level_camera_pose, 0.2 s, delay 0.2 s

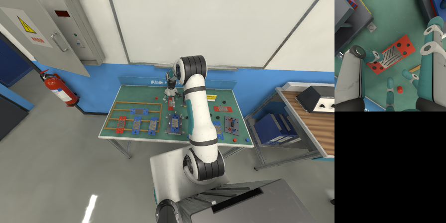R 35 769 678, 2 100 0, -100 2 7, 60, tips 0 -38 140, 109 -35 133, 22 31 140, -23 31 140, -113 -37 129. Base. Camera 828, 0 82 58, 100 0 0
R509692420502600500400502507060t500500500i500500500m500500500r500500500l500500500 B500500500

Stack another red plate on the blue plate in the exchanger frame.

R509698420502600499400502505060i502499498m500500499r500500499
